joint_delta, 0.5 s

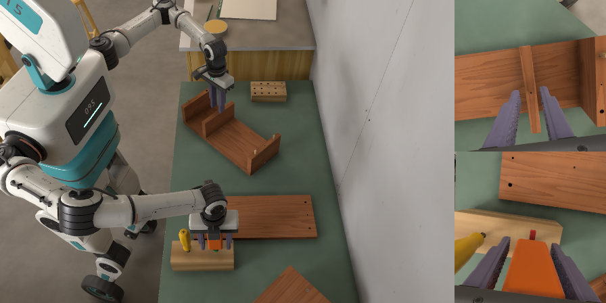R joints 107 19 -126 69 -63 69 112, 568 -160 110, 0 0 -100, 95 31 0, 64. L joints 92 76 -92 113 -89 89 -80, 399 367 133, 0 -2 -100, -89 45 -1, 32. Torso joints 369. Base. Camera 761 -621 1180, -20 59 -78, 95 30 -1

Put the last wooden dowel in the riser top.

R579507536488535597486500 L526498526497525544501500 B500500500
